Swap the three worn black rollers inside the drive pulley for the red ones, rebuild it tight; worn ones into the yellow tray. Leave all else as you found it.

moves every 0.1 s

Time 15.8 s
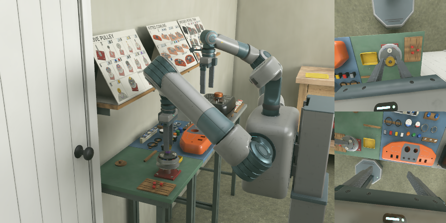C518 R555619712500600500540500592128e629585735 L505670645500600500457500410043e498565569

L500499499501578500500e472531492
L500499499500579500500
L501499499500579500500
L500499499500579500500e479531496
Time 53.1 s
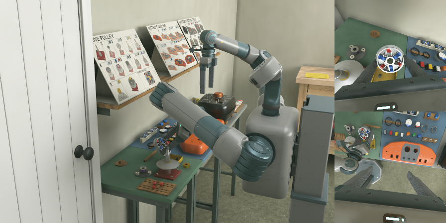C518 R555619712500600500540500592128e629585734 L498685682436572528516477596095e502595600

L501498498456549520500
L500498498457548523500e505501505
L500498498458547527500e492523504
L500498498462542530500e485539505
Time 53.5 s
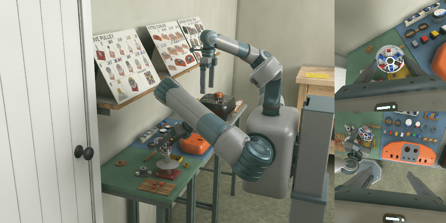C518 R555619712500600500540500592128e629585734 L498685682434570528563530572095e505592601

L500498499467536532500e490538508
L500497499476527530500e497534511
L501497500485518527500e505525514
L501497499493510521500
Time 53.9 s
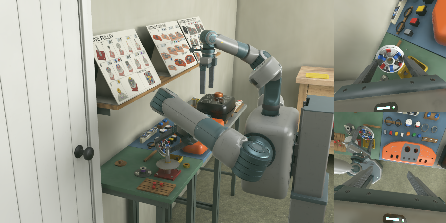C518 R555619712500600500540500592128e629585734 L498685682424556533565569533095e502603604

L501497499499504515500
L501497499
hold
L501498498501500502500
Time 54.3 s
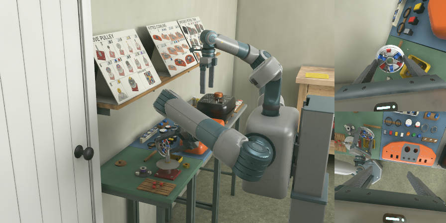C518 R555619712500600500540500592128e629585734 L498684682419546535557577530095e505605607

hold
hold
L500498499
L500498499498499494500
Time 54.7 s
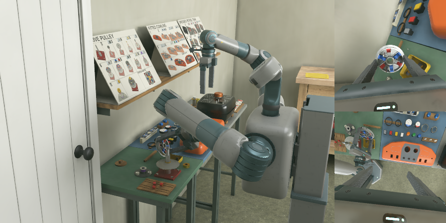C518 R555619712500600500540500592128e629585734 L498684682418545536556577530095e505605607

L501498498496497481500
L504494494498493471500
L508486489504487466500
L514476482511479466500
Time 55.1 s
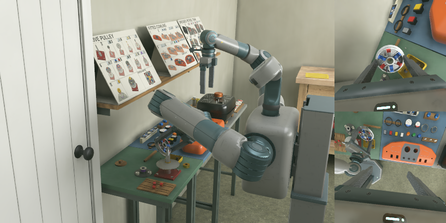C518 R555619712500600500540500592128e629585734 L498684681428562530569565531095e498603600

L520467476515471465500
L523462470516463464500
L522461466515458464500
L518464462513454465500
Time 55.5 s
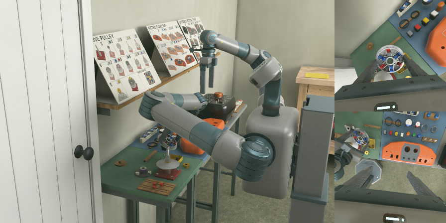C518 R555619712500600500540500592128e629585734 L505673673451585520570524567095e490602590

L513468459511452467500
L507473456507450469500
L502477453504448470500
L497483451501449473500
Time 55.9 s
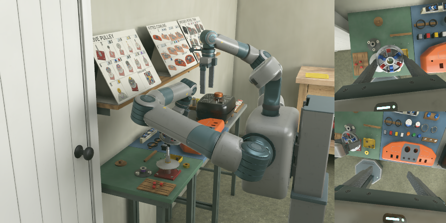C518 R555619712500600500540500592128e629585734 L508665662473596511535499594095e482604579

L492489452498451476500
L491499459497460481500
L493512471496473487500
L496523483497485493500
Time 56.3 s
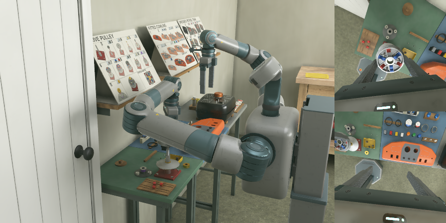C518 R555619712500600500540500592128e629585734 L505663647497600502481498598095e476607568

L499530492
L500527496
L501519498500499500500
L501510498
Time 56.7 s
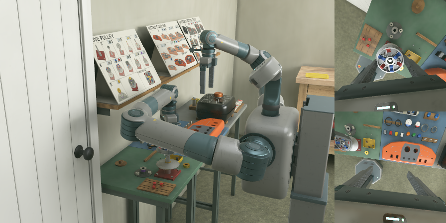C518 R555619712500600499540500592128e629585735 L505672645500600500476500597095e474613566

hold
hold
hold
hold
L500499499
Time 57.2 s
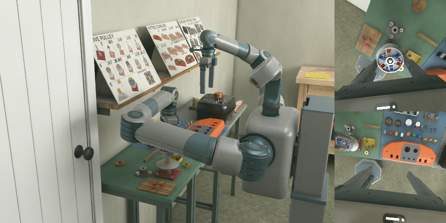C518 R555619712500600500540500592128e629585734 L505673645500600500476500597095e474614566

L500501499
L500504499
L501505499
L501505499
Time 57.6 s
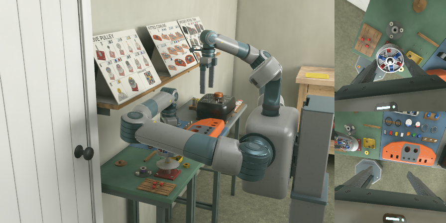C518 R555619712500600500540500592128e629585734 L505675645500600500476500597095e474615566

L501505499
L501506499
L500506499
L500506499
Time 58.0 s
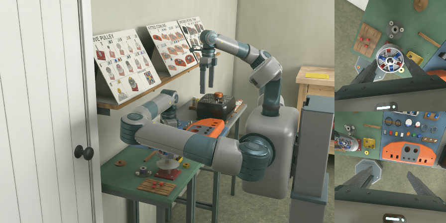C518 R555619712500600500540500592128e629585734 L505677645500600500476500597095e474616567

L500505498
L501505498
L501505498
L501505499
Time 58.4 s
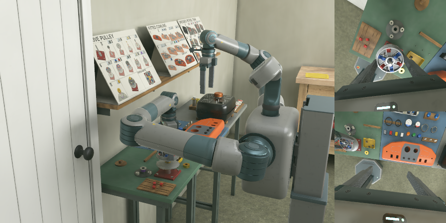C518 R555619712500600500540500592128e629585734 L505680645500600500476500597095e473618566

L501505499
L501505499
L501506499
L500506499
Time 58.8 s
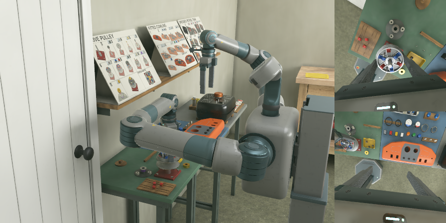C518 R555619712500600500540500592128e629585734 L505682645500600500476500597095e473619567

L500506499
L500504498
L501502498
hold
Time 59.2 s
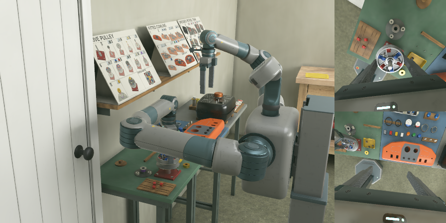C518 R555619712500600500540500592128e629585734 L505684645500600500476500597095e473621566

hold
L501500499500500500514
hold
hold
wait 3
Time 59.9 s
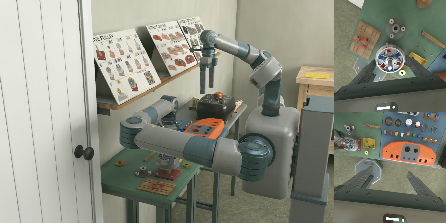C518 R555619712500600500540500592128e629585734 L505684645500600500476500597109e473621567

hold
hold
L500492498
L500480499
L495470496500507500488
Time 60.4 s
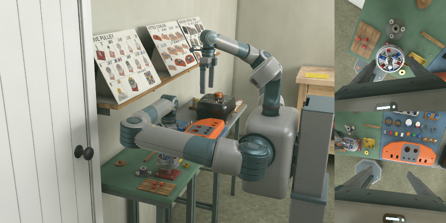C518 R555619712500600500540500592128e629585734 L505683645500600500476500597109e473620566

L487468492500519500500
L476474485500535500479
L467482479500549500500
L462490474500559500479
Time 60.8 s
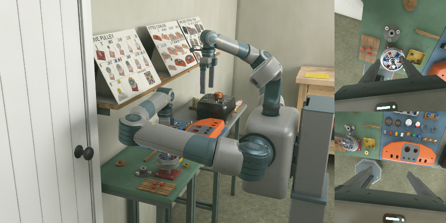C518 R555619712500600500540500592128e629585734 L499673642500600500506500600076e472616562

L465497470500565500500
L471504466500569500480
L482512462500572500500
L492523459500572500488
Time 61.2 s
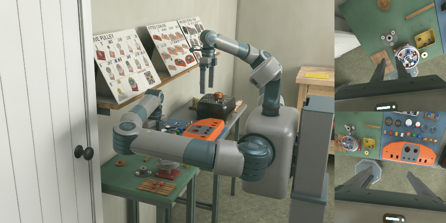C518 R555619712500600500540500592128e629585734 L488674632500600501572499570035e468621550

L501538461500565501500
L505549467500552501500
L505549478499534501500
L503542488
